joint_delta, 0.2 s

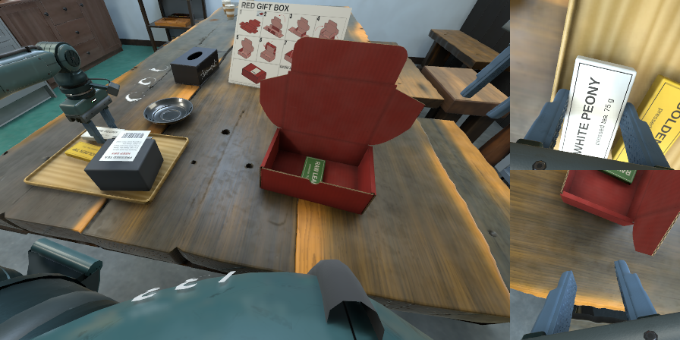R joints 104 44 -75 81 -72 105 -80, 502 -216 249, 1 27 -96, 83 54 16, 40. L joints 95 72 -102 59 96 -85 86, 451 604 29, 0 -1 -100, -99 -17 1, 51. Torso joints 243. Base. Head 18 47. Camera 106 26 411, 65 21 -73, 31 -95 0

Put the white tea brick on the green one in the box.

R497501499503499497500500 L575498511499478416498489 T503 B500500500
